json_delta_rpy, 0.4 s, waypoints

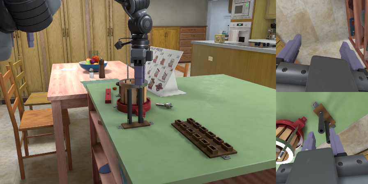R 258 -527 178, -1 1 -100, -100 1 1, 35. L 387 63 298, 0 0 -100, 0 -100 0, 94. Base. Camera -613 -698 380, 94 19 -27, 20 -98 0

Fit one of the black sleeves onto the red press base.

{"right": {"position": {"x": 0.2, "y": -1.3, "z": -44.5}, "rotation": {"roll": -0.1, "pitch": 0.1, "yaw": -0.1}}, "left": {"position": {"x": 0.0, "y": -0.3, "z": 0.2}}, "base": {"forward": 0.1, "left": 0.1, "turn_left": 0.0}}
